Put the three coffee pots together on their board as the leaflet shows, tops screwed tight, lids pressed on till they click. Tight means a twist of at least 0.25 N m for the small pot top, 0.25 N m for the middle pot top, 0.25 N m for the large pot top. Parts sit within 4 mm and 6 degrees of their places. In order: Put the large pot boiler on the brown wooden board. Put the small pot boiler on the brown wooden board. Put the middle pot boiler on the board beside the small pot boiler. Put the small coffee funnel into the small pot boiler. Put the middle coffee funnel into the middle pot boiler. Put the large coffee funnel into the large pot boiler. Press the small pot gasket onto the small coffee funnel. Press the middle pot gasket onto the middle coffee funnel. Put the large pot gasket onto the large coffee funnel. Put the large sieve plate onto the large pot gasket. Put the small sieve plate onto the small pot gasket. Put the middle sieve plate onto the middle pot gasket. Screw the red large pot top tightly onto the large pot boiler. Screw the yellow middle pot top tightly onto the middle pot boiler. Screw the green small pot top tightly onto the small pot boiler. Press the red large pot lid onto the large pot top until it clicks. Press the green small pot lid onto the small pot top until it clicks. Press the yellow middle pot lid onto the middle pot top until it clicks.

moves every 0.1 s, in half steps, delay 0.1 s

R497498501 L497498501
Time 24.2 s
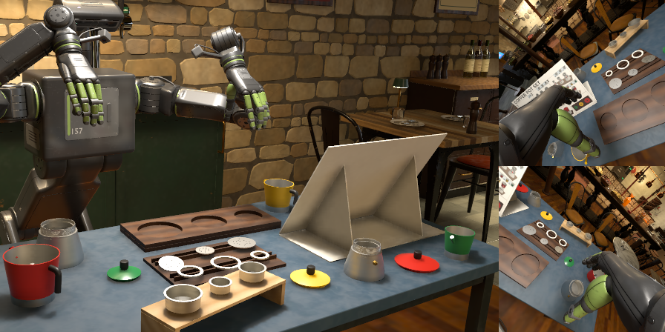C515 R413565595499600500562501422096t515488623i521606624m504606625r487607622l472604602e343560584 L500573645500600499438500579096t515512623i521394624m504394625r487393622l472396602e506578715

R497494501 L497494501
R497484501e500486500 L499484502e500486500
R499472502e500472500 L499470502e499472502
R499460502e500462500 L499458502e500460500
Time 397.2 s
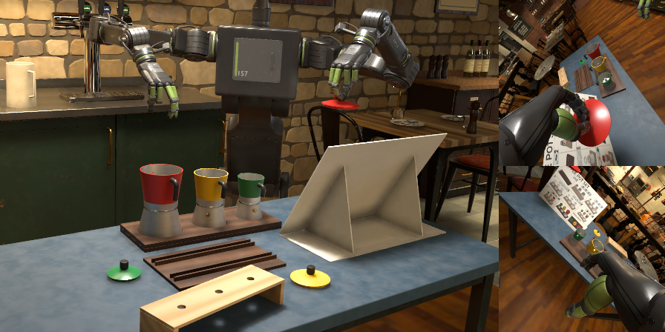C515 R442577688500600500574500433085t515497624i524596625m506597625r490540566l479539559e383527769 L566555665500600500567500574010t515468624i523442624m507442625r490457556l478458551e622543735

B529435561
B528436560
B527438559
B526440557
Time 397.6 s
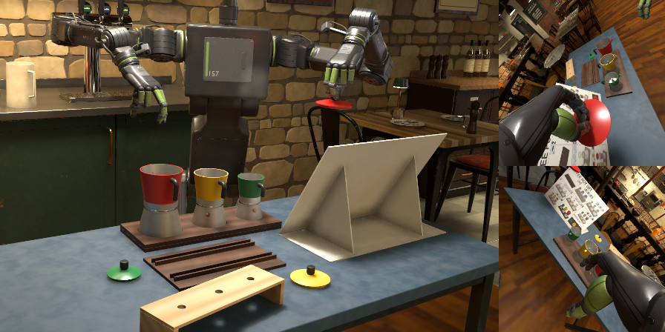C515 R436577665500600500585500448085t515497624i524596625m506597625r490540566l479539559e363527734 L562555665500600500553500585010t515468624i523442624m507442625r490457556l478458551e605543744

B525441556
B525443554
B524445552
B523447550
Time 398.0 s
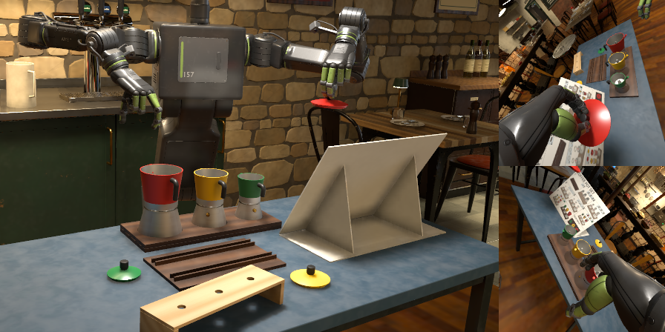C515 R434577641500600500594500465085t515497624i524596625m506597625r490540566l479539559e349527691 L558555665500600500536500593010t515468624i523442624m507442625r490457556l478458551e583543752

B521449548
B520451545
Lt501492498i499502500m499503499 B519454543
B518457540
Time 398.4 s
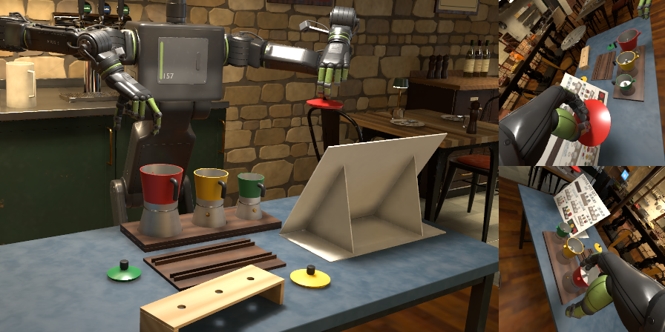C515 R436577626500600500597500477085t515497624i524596625m506597625r490540566l479539559e346527667 L556555665500600500524500597010t515468624i523442624m507442625r490457556l478458551e571543753

B517460537
B515463535
B514466532
B512469529
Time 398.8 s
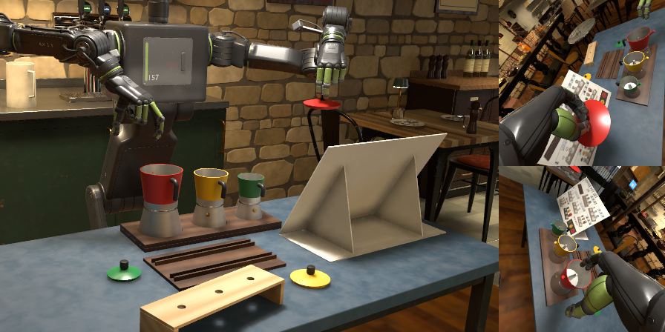C515 R439577610500600500599500489085t515497624i524596625m506597625r490540566l479539559e345527637 L553555664500600500512500599010t515467624i523441625m506442625r490457556l478458551e556543754

B511473526
B510476523
Lt500494498i500504498m500504498 B508479519
B506483516
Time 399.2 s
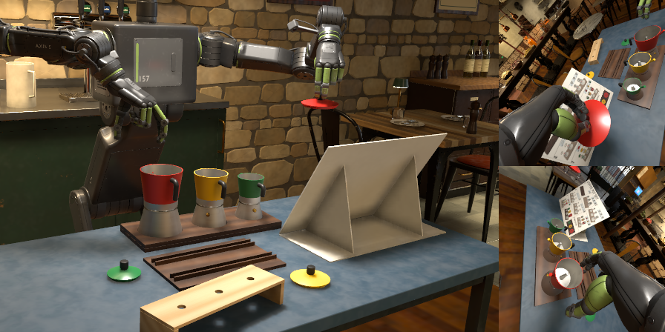C515 R442577602500600500600500495085t515497624i524596625m506597625r490540566l479539559e346527625 L552555664500600500505500600010t515467624i523441625m506442625r490457556l478458551e550543754

B505487512
B504490509
B503494506
B501497503
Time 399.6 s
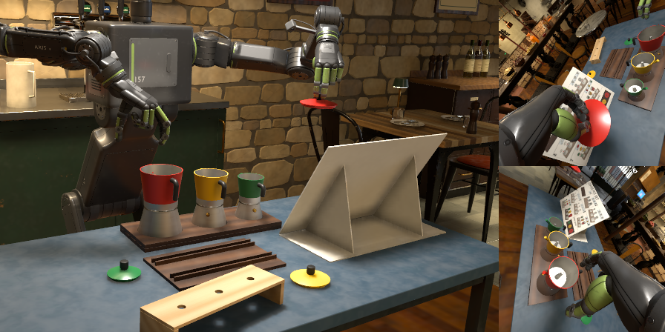C515 R444577598500600500600500499085t515497624i524596625m506597625r490540566l479539559e347527616 L552555663500600500502500600010t515467624i524442624m506442625r490457556l478458551e546543753

hold
hold
hold
hold
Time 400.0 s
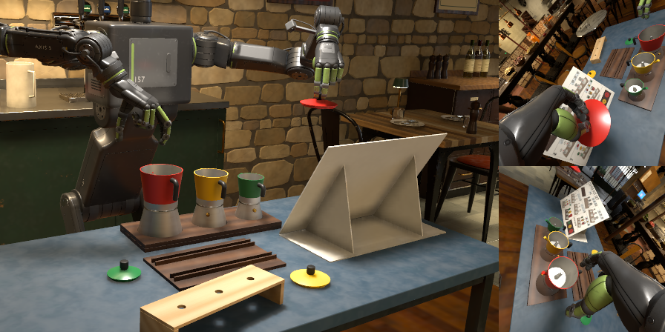C515 R444577598500600500600500499085t515497624i524596625m506597625r490540566l479539559e347527615 L552555664500600500501500600010t515467624i524442624m506442625r490457556l478458551e545543753

hold
R489498496 Lt499493499i499503500
R475498488
R450498474
